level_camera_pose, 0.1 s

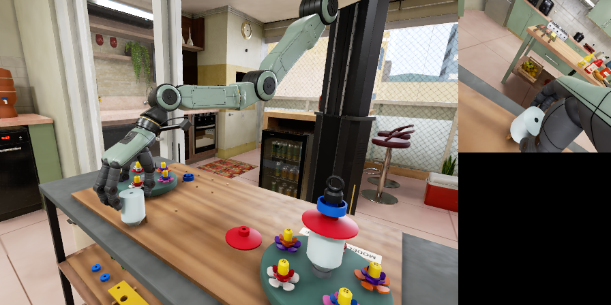R -232 256 512, 1 100 0, -63 0 -77, 60, tips 20 17 148, 31 96 150, 8 97 150, -13 49 80. Base. Camera 345, 1 26 96, 100 -3 0
R442564378501600500437500423060t500500500i500500500m500500500r500500500 B500500500

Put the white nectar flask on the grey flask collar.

R442566378500600500437500423053t500504500i500495500m500495500r500500499
